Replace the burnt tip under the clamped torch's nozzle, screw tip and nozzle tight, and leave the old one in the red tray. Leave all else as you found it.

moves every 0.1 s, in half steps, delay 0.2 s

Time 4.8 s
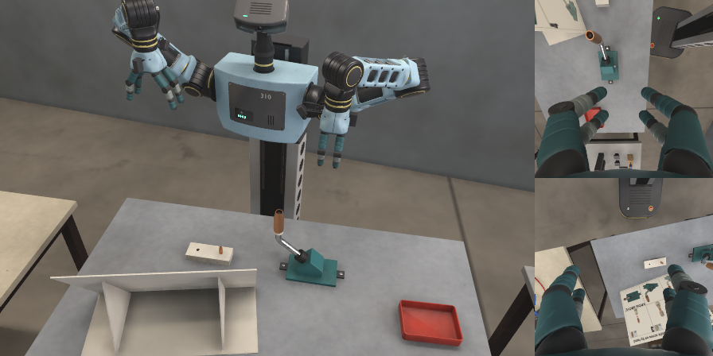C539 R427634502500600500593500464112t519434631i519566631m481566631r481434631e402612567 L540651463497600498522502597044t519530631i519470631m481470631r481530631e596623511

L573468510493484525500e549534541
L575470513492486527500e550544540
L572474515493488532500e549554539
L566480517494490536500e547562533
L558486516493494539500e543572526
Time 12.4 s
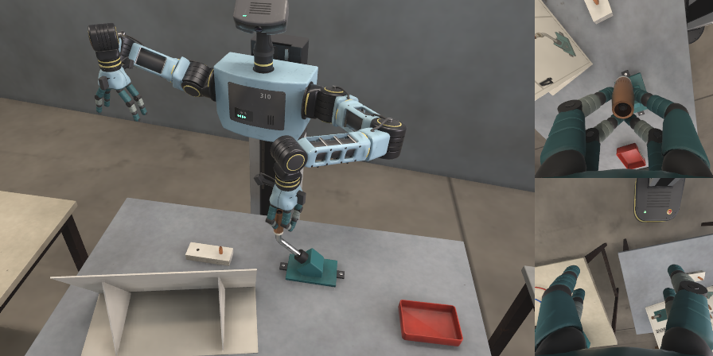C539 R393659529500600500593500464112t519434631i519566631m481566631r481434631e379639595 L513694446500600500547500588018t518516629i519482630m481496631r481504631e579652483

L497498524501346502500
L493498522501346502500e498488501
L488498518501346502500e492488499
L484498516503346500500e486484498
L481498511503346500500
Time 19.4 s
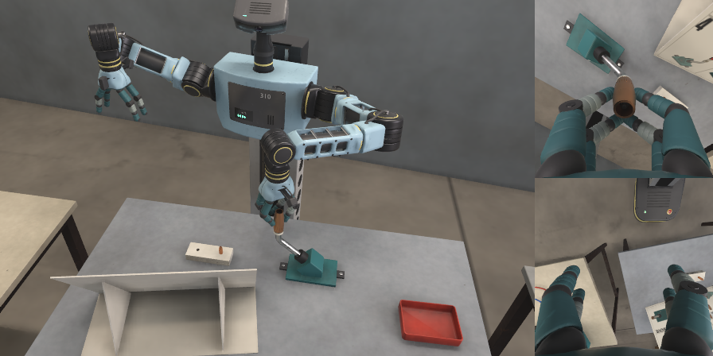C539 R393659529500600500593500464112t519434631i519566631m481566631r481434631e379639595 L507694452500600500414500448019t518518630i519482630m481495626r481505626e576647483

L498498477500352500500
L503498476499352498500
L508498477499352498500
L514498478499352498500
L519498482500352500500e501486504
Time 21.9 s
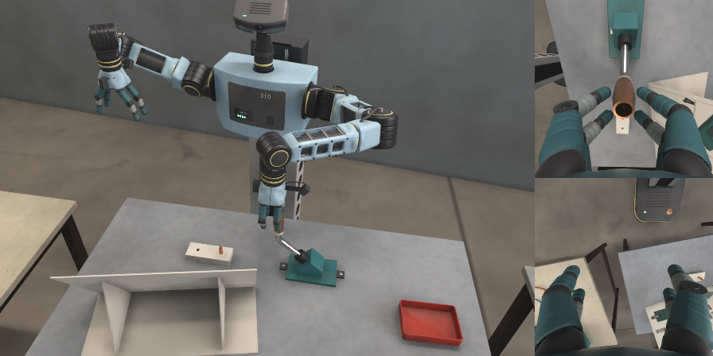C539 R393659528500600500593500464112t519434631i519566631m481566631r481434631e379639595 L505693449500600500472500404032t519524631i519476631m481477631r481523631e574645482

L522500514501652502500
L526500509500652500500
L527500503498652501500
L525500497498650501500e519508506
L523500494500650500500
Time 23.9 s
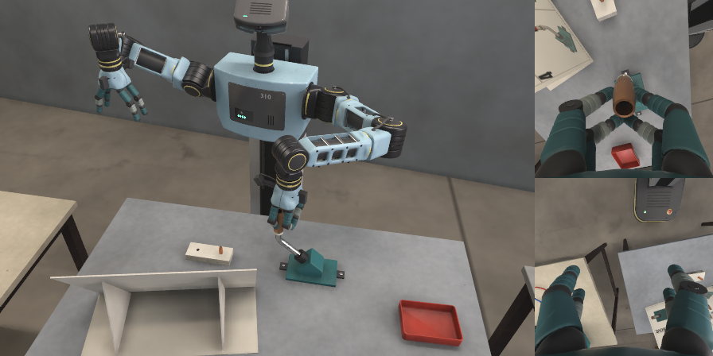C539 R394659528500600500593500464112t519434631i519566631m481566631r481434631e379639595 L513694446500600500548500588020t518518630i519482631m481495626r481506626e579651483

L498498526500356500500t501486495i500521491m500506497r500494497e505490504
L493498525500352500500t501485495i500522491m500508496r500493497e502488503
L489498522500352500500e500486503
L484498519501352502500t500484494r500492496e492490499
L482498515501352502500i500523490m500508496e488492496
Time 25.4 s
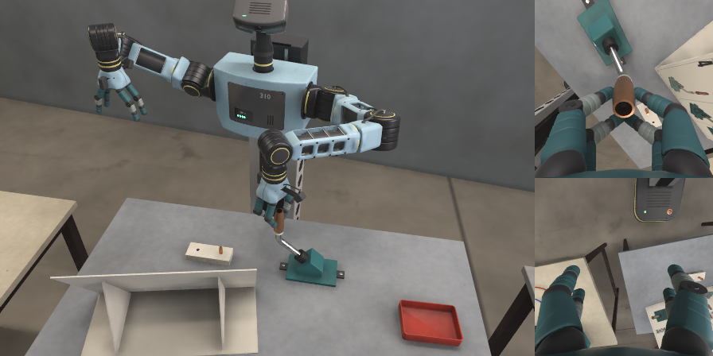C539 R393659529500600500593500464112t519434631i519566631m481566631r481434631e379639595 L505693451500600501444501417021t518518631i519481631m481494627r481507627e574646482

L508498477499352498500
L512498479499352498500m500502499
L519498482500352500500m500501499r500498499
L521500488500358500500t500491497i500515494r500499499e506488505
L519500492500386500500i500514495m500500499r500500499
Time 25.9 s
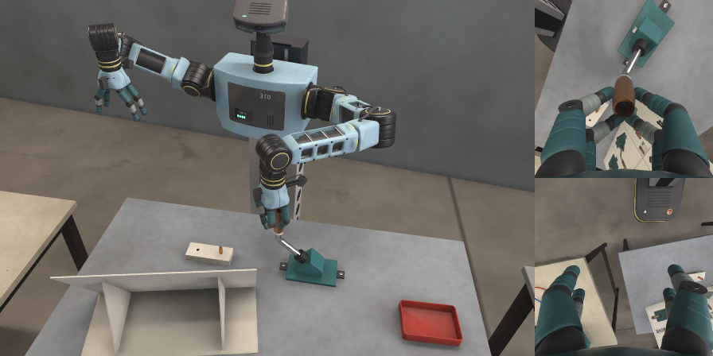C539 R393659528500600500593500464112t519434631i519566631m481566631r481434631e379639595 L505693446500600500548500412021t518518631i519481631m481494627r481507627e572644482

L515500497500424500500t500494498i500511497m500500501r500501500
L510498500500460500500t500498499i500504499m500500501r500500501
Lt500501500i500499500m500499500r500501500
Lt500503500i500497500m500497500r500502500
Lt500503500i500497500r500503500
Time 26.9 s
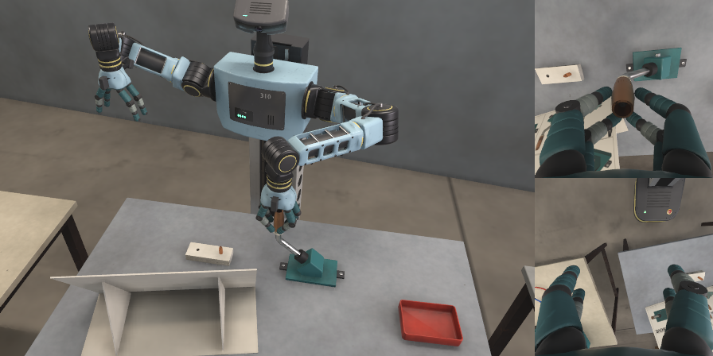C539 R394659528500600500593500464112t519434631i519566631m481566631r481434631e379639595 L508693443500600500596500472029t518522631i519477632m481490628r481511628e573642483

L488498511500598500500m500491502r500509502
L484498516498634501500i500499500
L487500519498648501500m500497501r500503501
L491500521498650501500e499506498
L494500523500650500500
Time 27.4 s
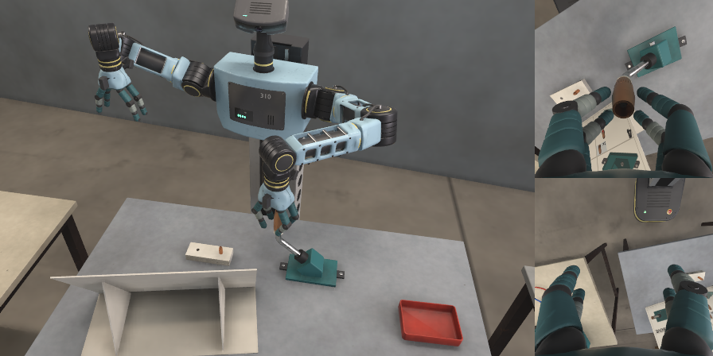C539 R394659528500600500593500464112t519434631i519566631m481566631r481434631e379639595 L506693445500600500574500433033t519525631i519475631m481477631r481523631e572643483

L500498524500650500500
L506498525500652500500
L512498524500652500500
L516500523500652500500
L520500518500652500500e521510505
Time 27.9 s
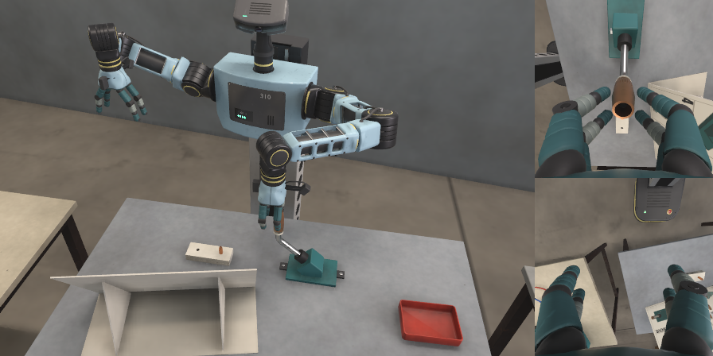C539 R393659528500600500593500464112t519434631i519566631m481566631r481434631e379639595 L505693449500600500472500404034t519525631i519475631m481476631r481524631e573645482

L522500514500652500500e521508505
L525498507500650500500e518508505
L525500504500650500500e518510505
L525500497501650502500
L524500493501652502500
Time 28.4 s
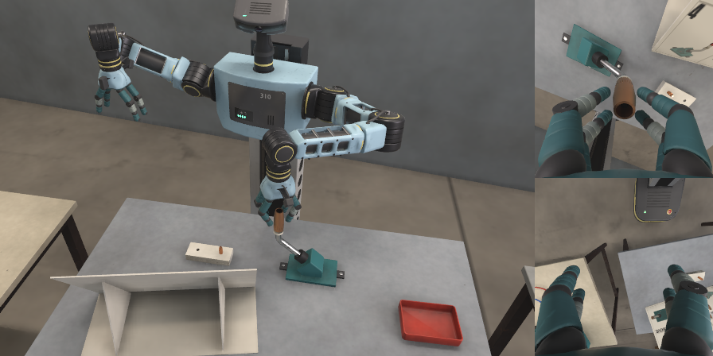C539 R393659528500600500593500464112t519434631i519566631m481566631r481434631e379639595 L508693453500600500401500484034t519525631i519475631m481476631r481524631e578647483

L522500487500652500500
L518498485500652500500
L513500481500652500500e499506498
L508498480500652500500t500495500i500505500m500505500r500495500e496502498
L502500479498652501500
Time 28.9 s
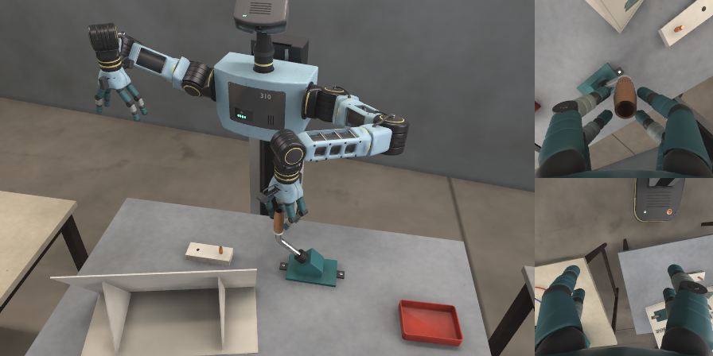C539 R394659528500600500593500464112t519434631i519566631m481566631r481434631e379639595 L513693451500600500442500582034t519525631i519475631m481476631r481524631e581650484

L498498480498642501500t500495500i500505500m500505500r500495500
L498500487500602500500t500495500i500505500m500505500r500495500
Lt500496499i500506498m500506498r500493498
Lt500483493i500526488m500526488r500474488
Lt500472484i500541473m500539473r500461473
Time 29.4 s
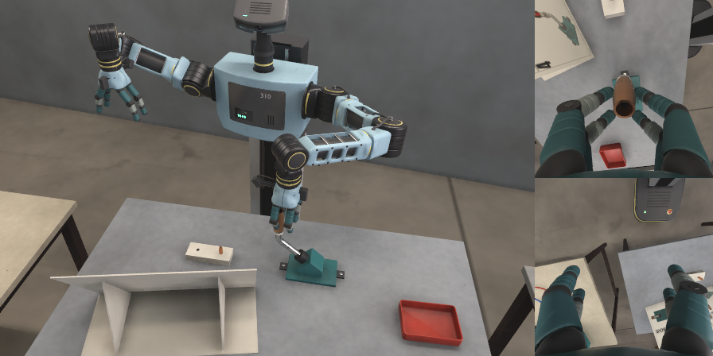C539 R394659528500600500593500464112t519434631i519566631m481566631r481434631e379639595 L513693446500600500542500591024t519520631i519480631m481481631r481519631e579651483

L501498502498500501500t500472485i500541473m500534476r500466476
Lt500474487i500538477m500524484r500476484
Lt499476489i500536479m500522486r500478486
L501498502500492500500t499478490i500534481m500520488r500480488
L505498507500452500500i500533482r500481488
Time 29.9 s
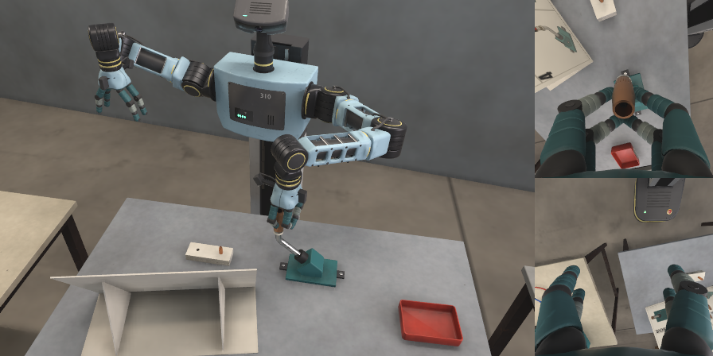C539 R394659528500600500593500464112t519434631i519566631m481566631r481434631e379639595 L513693446500600500549500587019t519517630i519482630m481495626r481505626e579652483

L506498515500404500500t500479491i500532483m500518489r500482489
L505496521500368500500t501480491i500531484m500517490r500483490e509492506
L502496523500354500500t501480492i500530485m500516491e506488505
L496496522500352500500t500481492i500529486r500484491e502490503
L491498521501352502500e502490503
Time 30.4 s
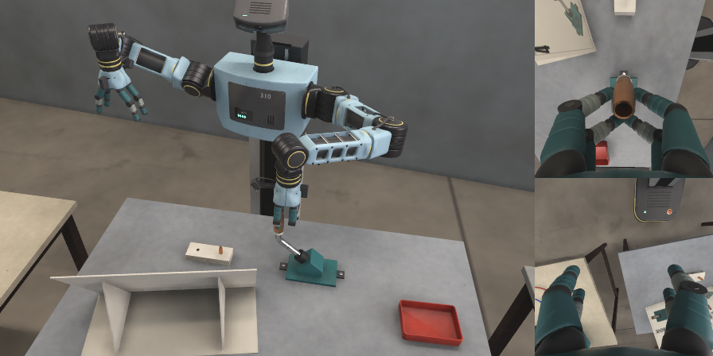C539 R393659529500600500593500464112t519434631i519566631m481566631r481434631e379639595 L514693448500600500508500600019t518518630i519482630m481495626r481505626e580651483

L487498519501352502500t500481492i500528487m500515492r500485492e496488501
L484498516501350502500t500482493i500527488m500514493r500486493
L481498511500350500500m500513493
L479496505500350500500t501483493i500526488r500487493
L478498501500352500500t501484494i500524489m500512494r500488494
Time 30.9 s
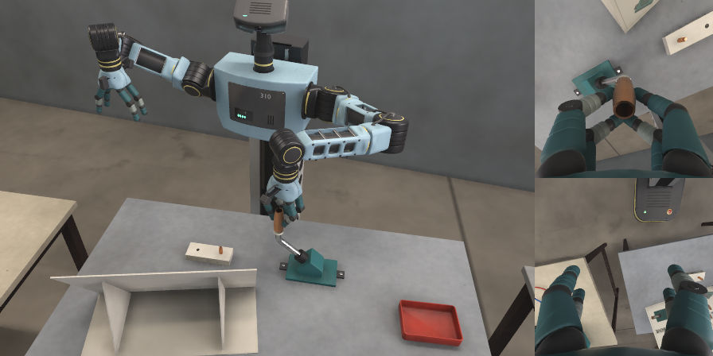C539 R393659529500600500593500464112t519434631i519566631m481566631r481434631e379639595 L512693452500600500415500553020t518518630i519482630m481494627r481505627e580649484

L480498497500352500500i500523490m500510495r500490495e477486494
L481498491500352500500t500485495i499522490e477484494
L484498487500352500500t500486495i499522491m500509496r500491495e478482496
L487498482500352500500i499521491m500508496r500492496
L491498480500352500500t500487495i499520491r500493496
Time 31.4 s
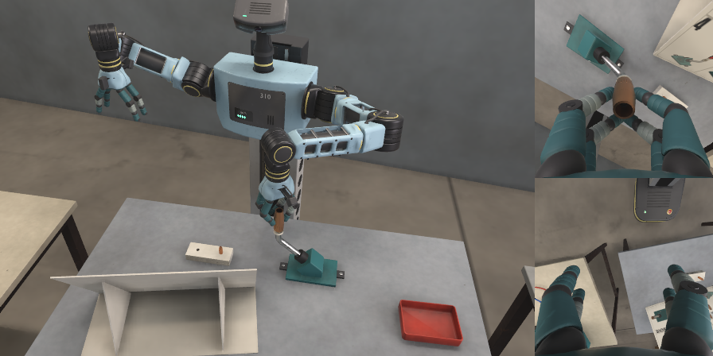C539 R393659529500600500593500464112t519434631i519566631m481566631r481434631e379639595 L507693452500600500414500449020t519518630i519482631m481494627r481505627e576647483

L497498478500352500500t500488496i499519492m500507497r500494497
L501498477500352500500i499519493m500506497
L507498478499352498500i499519493
L512498479499352498500i499519493e495486503
L516498484499354498500t501489496i499519492r500494497e499484506
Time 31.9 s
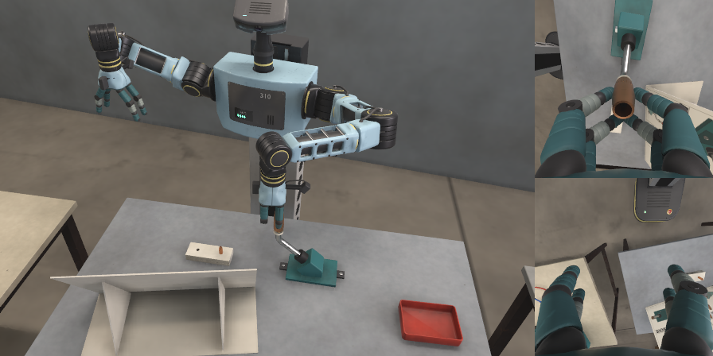C539 R393659528500600500593500464112t519434631i519566631m481566631r481434631e379638595 L504693448500600501506501400020t518518630i519481631m481494627r481506627e573644482

L520496486500354500500i499518493m500505498
L522496489500354500500
L523496494500360500500
L518494497500400500500
L510492500
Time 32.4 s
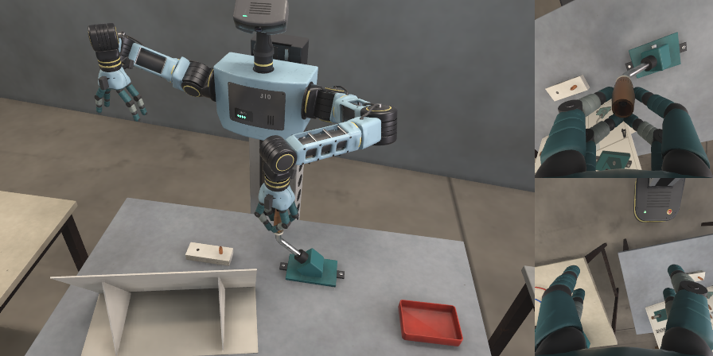C539 R393659528500600500593500464112t519434631i519566631m481566631r481434631e379639595 L507693444500600500591500459021t519518630i519481631m481494627r481506627e573642483

L504492502t500490497i499518493r500495498
hold
Li499518493
Li499518494r500495498
Li499517494m500504498r500496498
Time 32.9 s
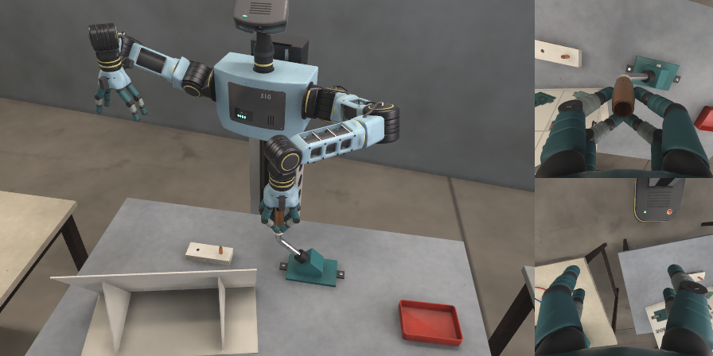C539 R393659528500600500593500464112t519434631i519566631m481566631r481434631e379639595 L509692443500600500600500502021t519518631i519481631m481494627r481506627e574641484

L501496502t500491497i499516494m500503498r500497498
L501484502i499515494
L501472502i499515494m500502499r500498499
L502456503i499516494m500503499r500497499
L502446503t500490497i499517493m500505498r500495498
L501430504
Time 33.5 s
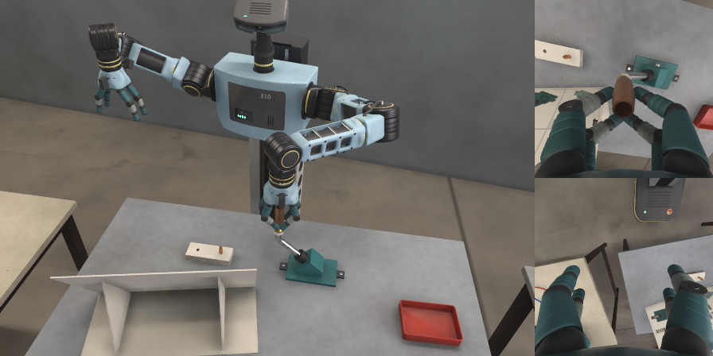C539 R393659528500600500593500464112t519434631i519566631m481566631r481434631e379639595 L509689443500600500600500501021t519518631i519481631m481493627r481506627e574641484

L497420507500506500500
L481422528500536500500
L462436554500572500500e475472506
L441462583500608500500i499516494m500503499r500497499e475480503
L430488603500628500500
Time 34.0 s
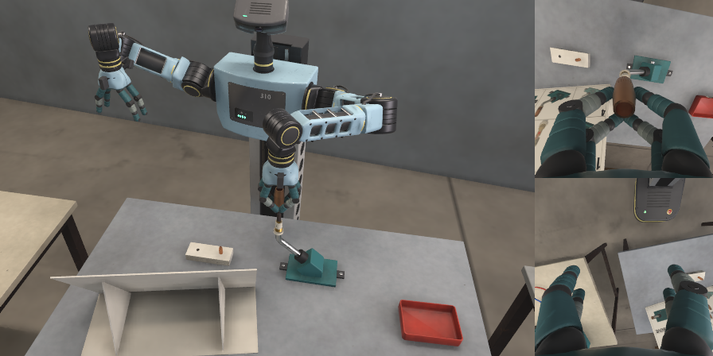C539 R394659528500600500593500464112t519434631i519566631m481566631r481434631e379639595 L508674445500600500600500491021t519519631i519482631m481494627r481506627e572636485

L429518611500638500500
L435544609500640500500t500491497i499515495
L449572595500640500500i499514495m500502499r500497499
L465594576503640500500i499514495r500498499
L482610554503640500500i499514495e498550480
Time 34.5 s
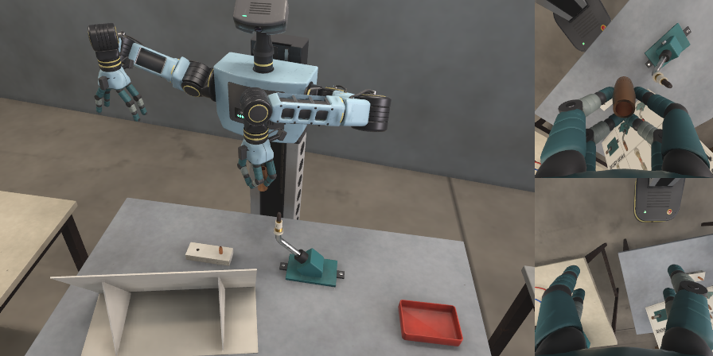C539 R393659529500600500593500464112t519434631i519566631m481566631r481434631e379639595 L493675466501600499550499414021t519518631i519481631m481493628r481506628e567634485

L498616538503640500500
L508620529501640502500
L513620522501640502500
L518620519501640502500
L520616515501632502500e513554494
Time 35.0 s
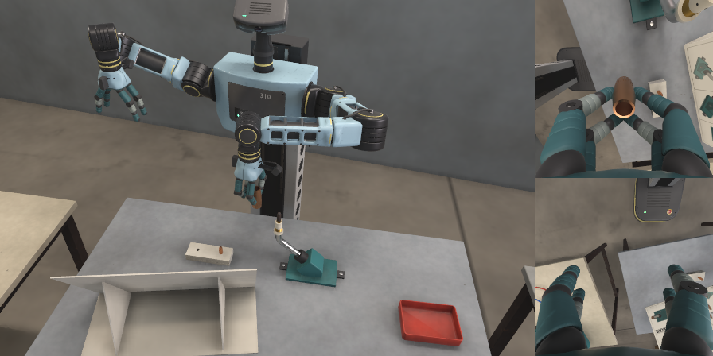C539 R393659528500600500593500464112t519434631i519566631m481566631r481434631e379639595 L490699476501600500451500413021t519518631i519481631m481493628r481507628e566645480

L517608510500594500500
L510596508498550501500
L505576504
L502558503
L501540502
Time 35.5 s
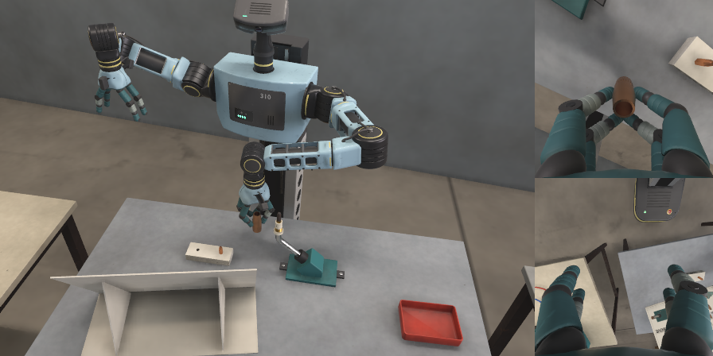C539 R393659528500600500593500464112t519434631i519566631m481566631r481434631e379639595 L493723479501600500405501467021t519518631i519481631m481493628r481507628e568656479

L503528500
L503522500500500500500
L503516500
L501510502
L501504502
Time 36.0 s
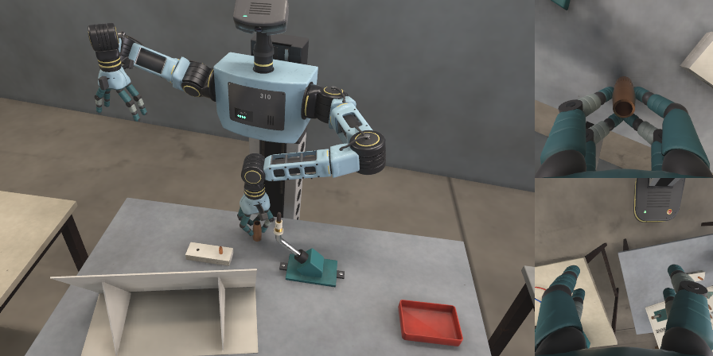C539 R393659528500600500593500464112t519434631i519566631m481566631r481434631e379639595 L493731479500600500405500468021t519518631i519481631m481493628r481507628e568660478

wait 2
L501502502t500496499i500507498m500501500r500499500
Lt500501500i500499500m500501500r500501500
Lt500502500i500498500m500498500r500502500
Lt500504500i500496500m500496500r500504500
Lt500510500i500490500m500485502r500515502
Lt500510500i500490500m500482503r500518503
Lt500506500i500494500m500484502r500516502
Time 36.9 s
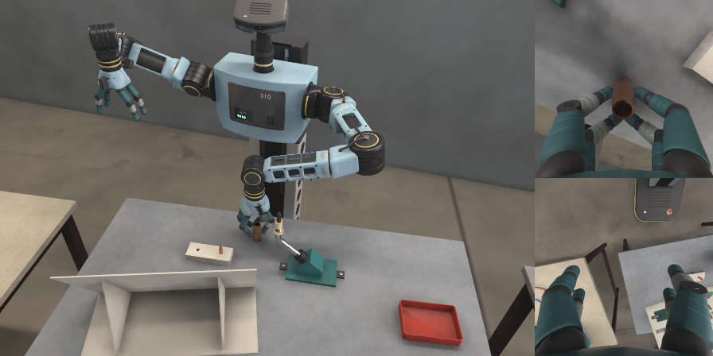C539 R393659528500600500593500464112t519434631i519566631m481566631r481434631e379639595 L493732479500600500405500468026t519521631i519479631m481492628r481508628e567661478

Lm500490501r500510501
Lm500494501r500506501
hold
L503488500
L503468500
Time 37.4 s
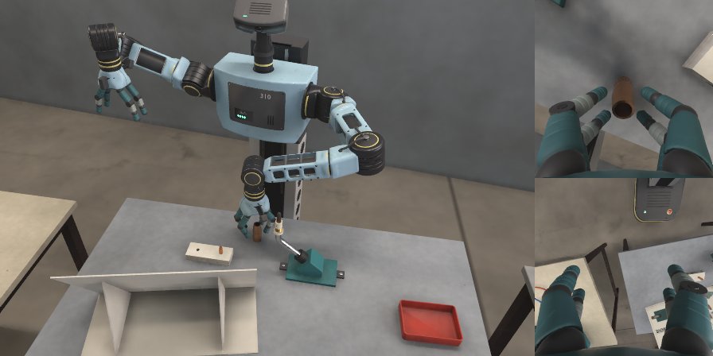C539 R393659528500600500593500464112t519434631i519566631m481566631r481434631e379639595 L493732479500600500405500468043t519529631i519471631m481473630r481527631e567661478

L503438500500502500500
L501410502500504500500
L505386504500528500500
L512366504500568500500
L518350502500604500500t500490500i500505500m500505500r500495500e519446513
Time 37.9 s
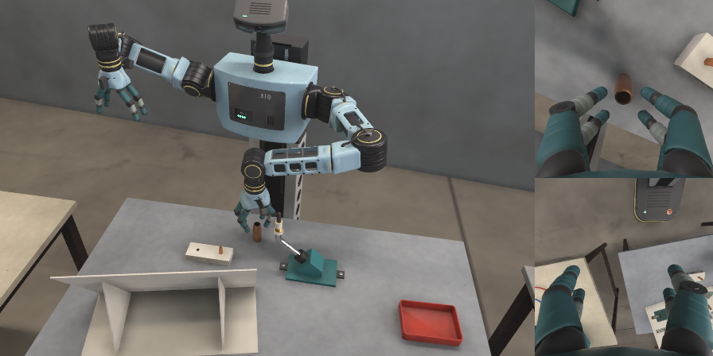C539 R393659528500600500593500464112t519434631i519566631m481566631r481434631e379639595 L493724479500600500405500469043t519529631i519471631m481471631r481529631e569658479

L523340498500624500500e516442516
L528340485500630500500t500495500i500505500m500505500r500495500
L536346465502632499500t500497500i500505500m500505500r500495500
L551374430502632499500i500505500m500505500r500495500
L570414392502632499500t500499500i500502500m500502500r500498500e524484513
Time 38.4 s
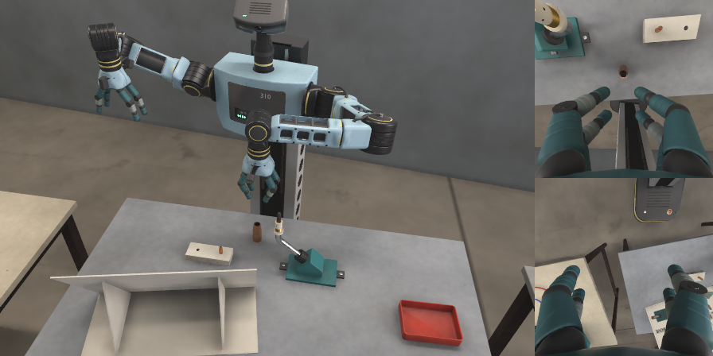C539 R393659529500600500593500464112t519434631i519566631m481566631r481434631e379639595 L496693478499600499407500536030t519521631i519475631m481476631r481524631e572647482

L580462368499632498500t500491497i500513496m500513496r500487496e527498510
L580502363497632500500t500499500i500502500m500501500r500498500e521510505
L563534387497616500500t500493498i500512496m500512496r500488496
L538558429497586500500t500504501i500497501m500496501r500504501
L517568466497552500500i500497501m500496501r500504501
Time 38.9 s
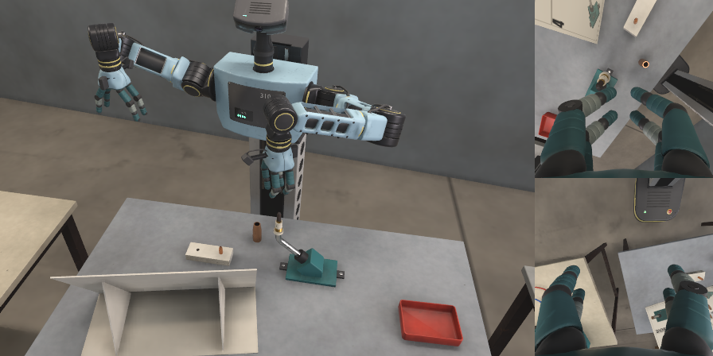C539 R393659528500600500593500464112t519434631i519566631m481566631r481434631e379639595 L509676457499600501477499597015t519515630i519484630m481485630r481515630e577644484

L508566490497526500500m500494502
L502548499
L501528502
hold
hold
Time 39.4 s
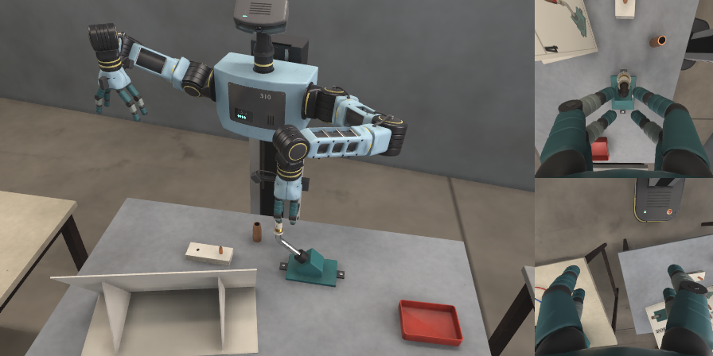C539 R393659528500600500593500464112t519434631i519566631m481566631r481434631e379639595 L514688447500600500518500598021t519519630i519482631m481482631r481518631e579651483

hold
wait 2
L501498502t500496500i500504500m500504500r500496500
hold
Li500504500m500504500r500496500
L501498502t500496500i500504500m500504500r500496500
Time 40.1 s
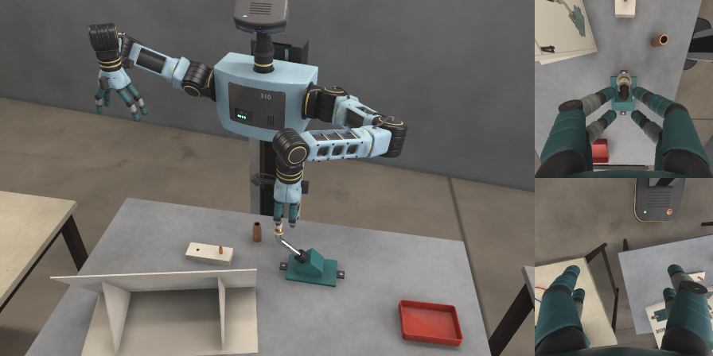C539 R394659528500600500593500464112t519434631i519566631m481566631r481434631e379639595 L514690447500600500518500598019t519518631i519483631m481483631r481517631e580651483

Li500504500m500504500r500496500
Lt500496500i500504500m500504500r500496500
Lt500496500i500504500m500504500r500496500
Lt500501500i500504500m500504500r500496500
Li500499500m500504500r500496500
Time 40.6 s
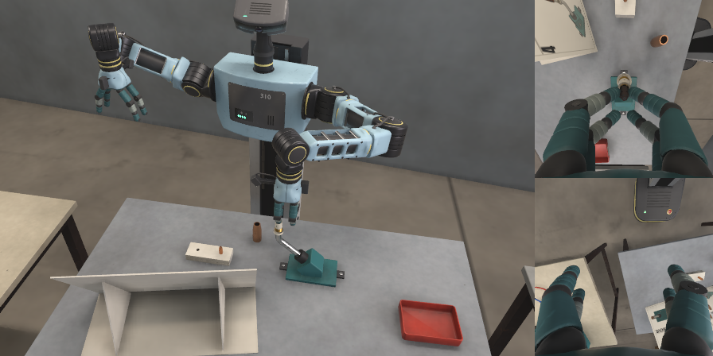C539 R394659528500600500593500464112t519434631i519566631m481566631r481434631e379639595 L514690447500600500518500598008t519513631i519488631m481488631r481512631e580651483

Li500499500m500504500r500496500
Lm500504500r500496500
Lt500496499i500508497m500506497r500494497
Lt500485493i500525487m500521487r500479487
Lt500476487i500537475m500534475r500467475
Lt499474485i500538471m500536471r500464471
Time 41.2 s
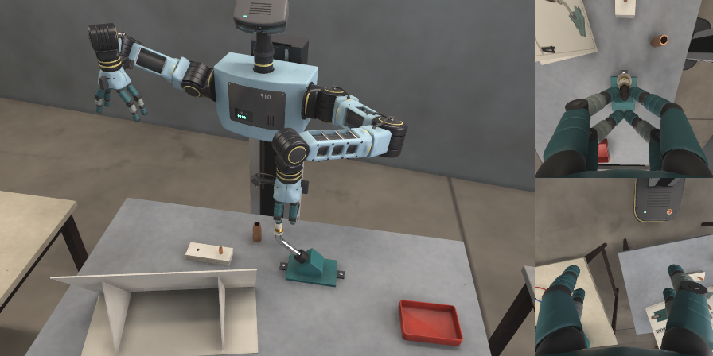C539 R394659528500600500593500464112t519434631i519566631m481566631r481434631e379639595 L514690447500600500518500598009t519513631i519488631m481493631r481507631e580651483

Lr500465472
hold
Lt500476486
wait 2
L503498508500472500500
L502498510500442500500
L501498519500404500500
L498498521500380500500e502488503
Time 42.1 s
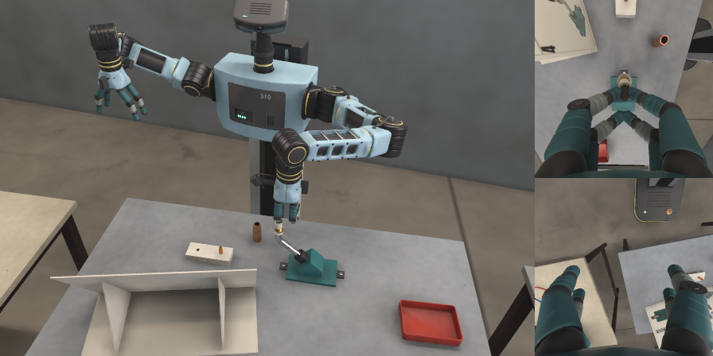C539 R393659528500600500593500464112t519434631i519566631m481566631r481434631e379639595 L514690447500600500514500599003t519511629i519491630m481495630r481505629e580651483

L493498522500366500500
L491498521500362500500
L485498518501360502500
L483496514501360502500
L480496509501360502500
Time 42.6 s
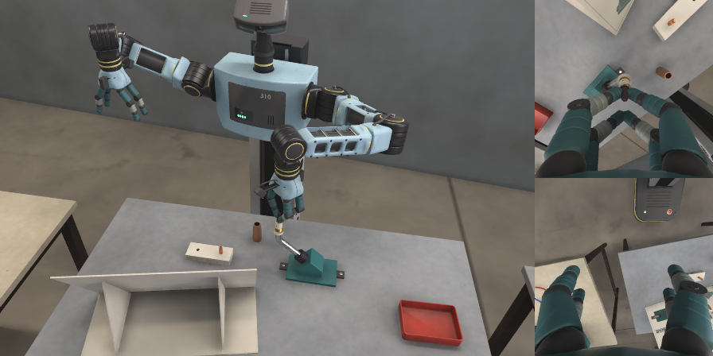C539 R394659528500600500593500464112t519434631i519566631m481566631r481434631e379639595 L513690451500600500436501577003t518511629i519491630m481495630r481505629e580649484

L479498505500360500500e479486495
L478498501500360500500e480482497
L478498496500360500500
L481498491500360500500
L484496487500360500500
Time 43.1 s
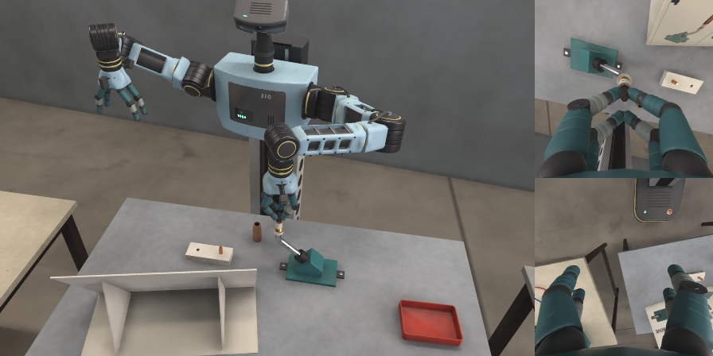C539 R394659529500600500593500464112t519434631i519566631m481566631r481434631e379639595 L508690453500600500401500484003t518511629i519491630m481495630r481505629e577647483

L486498483500360500500
L489498481500360500500
L495496479498360501500i499538471e484486499
L499498478497360500500i499538471e488484501
L504498478499360498500t501476486i499538471
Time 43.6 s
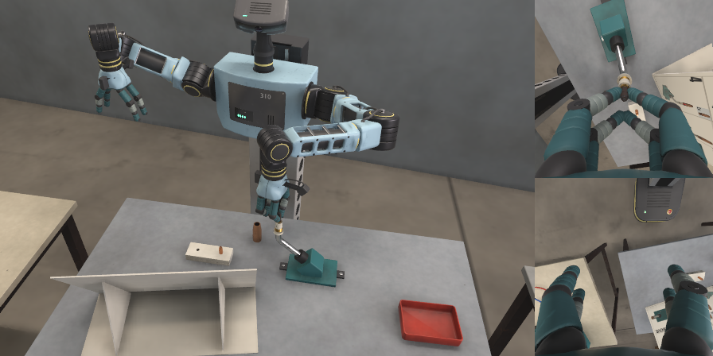C539 R394659529500600500593500464112t519434631i519566631m481566631r481434631e379639595 L505690450500600501464501407003t518510629i519491630m481495630r481505629e573645482

L509496479500360500500i499538471
L513496481500360500500i499538471
L517498483500360500500i499538471
L522498487500360500500i499538471
L523496491500366500500t500482490i499530480m500528480r500472480e510488508
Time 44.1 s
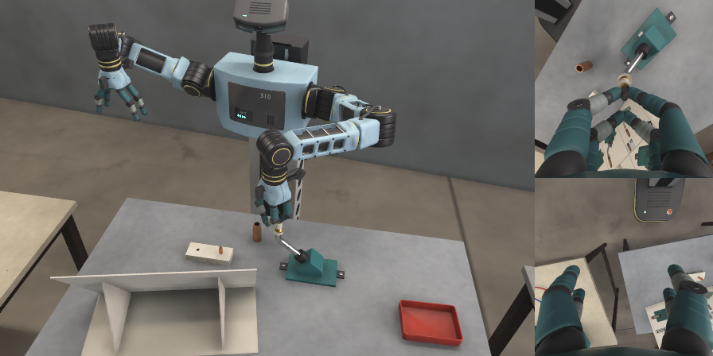C539 R393659528500600500593500464112t519434631i519566631m481566631r481434631e379639595 L505690445500600500562500421003t519510629i519491630m481495630r481505629e572643482

L519496496499400498500t500493497i499511495m500510495r500490495
L512498499499440498500t500501500i500499500m500499500r500501500
Lt500503500i500497500m500497500r500503500
L504498502500492500500t500505500i500496500m500496500r500504500
Lt500503500
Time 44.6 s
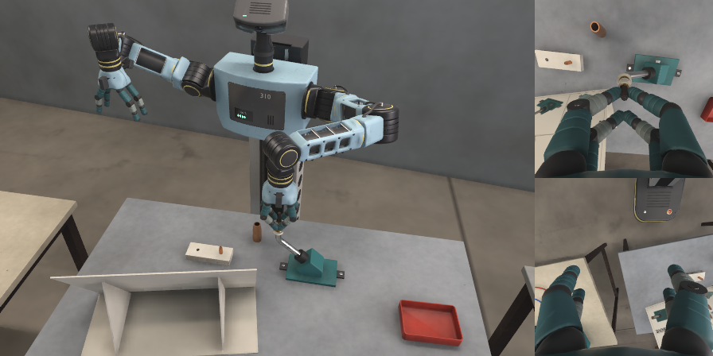C539 R393659529500600500593500464112t519434631i519566631m481566631r481434631e379639595 L509690443500600500600500494006t519511630i519490631m481494630r481506630e574641484

Lt500501500
Li500497500m500494501r500506501
Lt499500501m500493501r500506501
Lt499501501r500506501
Li500498500
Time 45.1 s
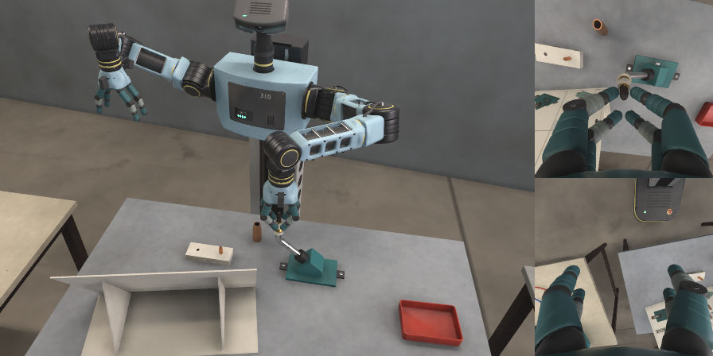C539 R393659528500600500593500464112t519434631i519566631m481566631r481434631e379639595 L509689443500600500600500498013t519515630i519486631m481490630r481510630e574641484

Lm500498500
L501500502t500501500r500502500
Lr500501500
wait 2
L495500503500548500500
L487500506500598500500
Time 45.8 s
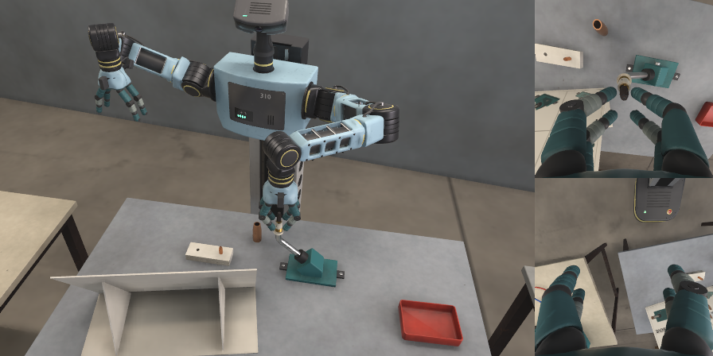C539 R393659528500600500593500464112t519434631i519566631m481566631r481434631e379639595 L509690443500600500600500498018t518517631i519483631m481483631r481517631e574641484

L482500510500636500500
L480500514500646500500
L485500518500648500500
L489498522500648500500e499506498
L494498523500648500500e502506499
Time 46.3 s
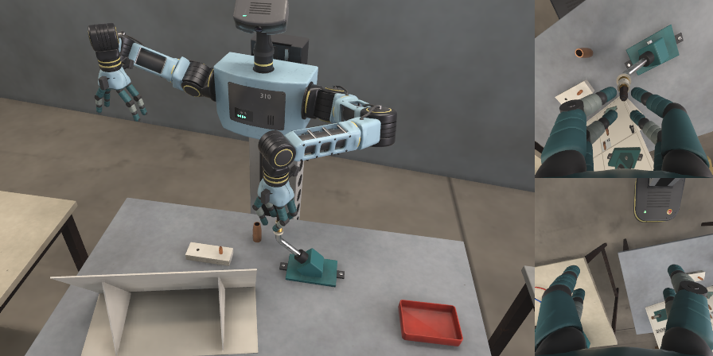C539 R393659528500600500593500464112t519434631i519566631m481566631r481434631e379639595 L506690445500600500571500429018t518517631i519483631m481483631r481517631e572643483

L498498526500648503500e507508500
L504500524501648502500e510510500
L509500523500648500500e514510502
L513500522500648500500e514508502
L517498520500648500500
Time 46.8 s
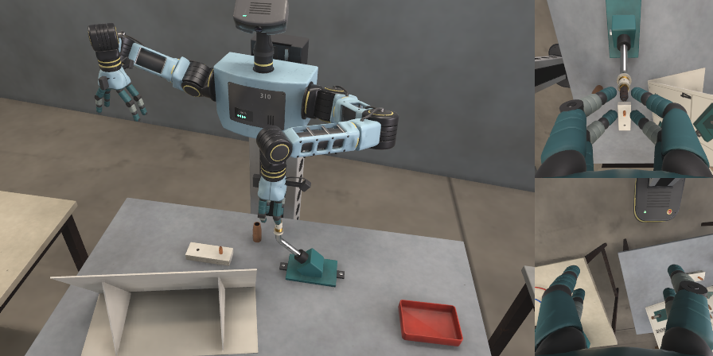C539 R393659528500600500593500464112t519434631i519566631m481566631r481434631e379639595 L505690449500600500469500405018t518517631i519483631m481483631r481517631e573645482

L522498517500648500500
L524500510500648500500
L526500506500648500500
L526500499500648500500
L524498496500648500500e515510504
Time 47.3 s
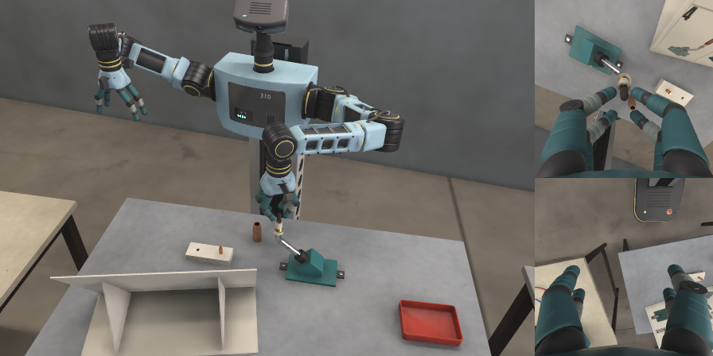C539 R393659528500600500593500464112t519434631i519566631m481566631r481434631e379639595 L508690453500600500401500484018t518517631i519483631m481483631r481517631e577647483

L522498489501648502500e510504503
L520500486500648500500
L516500484500648500500
L512500482500648500500
L507498478500648500500t500496500i500504500m500505500r500495500
